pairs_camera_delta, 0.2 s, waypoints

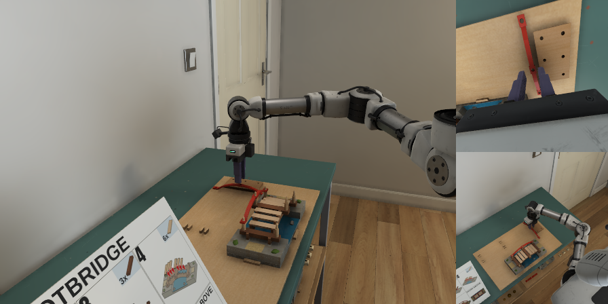R 38 80 1113, 3 94 35, 37 -33 87, 25. Base. Camera 529, -3 -94 -35

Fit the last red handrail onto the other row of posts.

position x=+1 y=+5 z=+3
